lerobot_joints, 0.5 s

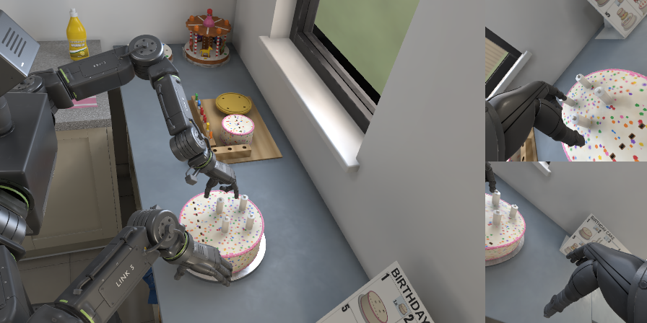R joints 128 72 -119 130 72 -69 61, 462 -261 1132, 0 0 -100, 100 0 0, 81, tips 13 -10 103, 18 89 104, 3 90 105, -11 90 102, -24 88 86. L joints 106 24 -112 105 61 -67 87, 548 37 1052, 1 4 -100, -100 4 -1, 49, tips 12 0 105, 16 -82 106, 4 -40 81, -8 -33 55, -18 -33 50. Torso joints 783. Base. Camera 371 -753 1909, 20 72 -67, 98 -16 12
{"right_j1.pos": 128.5, "right_j2.pos": 72.2, "right_j3.pos": -118.6, "right_j4.pos": 130.1, "right_j5.pos": 71.9, "right_j6.pos": -69.1, "right_j7.pos": 61.3, "right_grip.pos": 100, "right_thumb_x.pos": 12.6, "right_thumb_y.pos": -10.4, "right_thumb_z.pos": 103.3, "right_index_x.pos": 17.7, "right_index_y.pos": 89.0, "right_index_z.pos": 104.3, "right_middle_x.pos": 3.3, "right_middle_y.pos": 89.6, "right_middle_z.pos": 105.3, "right_ring_x.pos": -10.5, "right_ring_y.pos": 89.9, "right_ring_z.pos": 102.2, "right_little_x.pos": -23.7, "right_little_y.pos": 87.8, "right_little_z.pos": 85.8, "left_j1.pos": 106.4, "left_j2.pos": 24.2, "left_j3.pos": -112.2, "left_j4.pos": 105.1, "left_j5.pos": 61.1, "left_j6.pos": -67.5, "left_j7.pos": 87.5, "left_grip.pos": 60, "left_thumb_x.pos": 12.0, "left_thumb_y.pos": 0.3, "left_thumb_z.pos": 105.3, "left_index_x.pos": 15.6, "left_index_y.pos": -81.8, "left_index_z.pos": 105.8, "left_middle_x.pos": 4.3, "left_middle_y.pos": -40.1, "left_middle_z.pos": 81.4, "left_ring_x.pos": -8.3, "left_ring_y.pos": -33.5, "left_ring_z.pos": 55.4, "left_little_x.pos": -17.8, "left_little_y.pos": -33.2, "left_little_z.pos": 49.7, "t1.pos": 783.2, "forward.pos": 0.0, "left.pos": 0.0, "turn_left.pos": 0.0}

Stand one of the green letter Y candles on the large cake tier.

{"right_j1.pos": 128.5, "right_j2.pos": 72.2, "right_j3.pos": -118.6, "right_j4.pos": 130.1, "right_j5.pos": 71.9, "right_j6.pos": -69.1, "right_j7.pos": 61.3, "right_grip.pos": 100, "right_thumb_x.pos": 12.5, "right_thumb_y.pos": -10.3, "right_thumb_z.pos": 103.3, "right_index_x.pos": 17.8, "right_index_y.pos": 89.0, "right_index_z.pos": 104.3, "right_middle_x.pos": 3.3, "right_middle_y.pos": 89.6, "right_middle_z.pos": 105.3, "right_ring_x.pos": -10.6, "right_ring_y.pos": 89.9, "right_ring_z.pos": 102.2, "right_little_x.pos": -23.7, "right_little_y.pos": 87.8, "right_little_z.pos": 85.8, "left_j1.pos": 106.4, "left_j2.pos": 24.2, "left_j3.pos": -112.2, "left_j4.pos": 105.1, "left_j5.pos": 61.1, "left_j6.pos": -67.5, "left_j7.pos": 87.5, "left_grip.pos": 74, "left_thumb_x.pos": 13.0, "left_thumb_y.pos": 10.7, "left_thumb_z.pos": 103.6, "left_index_x.pos": 13.2, "left_index_y.pos": -89.1, "left_index_z.pos": 103.8, "left_middle_x.pos": 5.2, "left_middle_y.pos": -36.7, "left_middle_z.pos": 62.0, "left_ring_x.pos": -8.4, "left_ring_y.pos": -34.2, "left_ring_z.pos": 54.8, "left_little_x.pos": -18.4, "left_little_y.pos": -33.3, "left_little_z.pos": 49.0, "t1.pos": 783.2, "forward.pos": 0.0, "left.pos": -0.1, "turn_left.pos": 0.0}
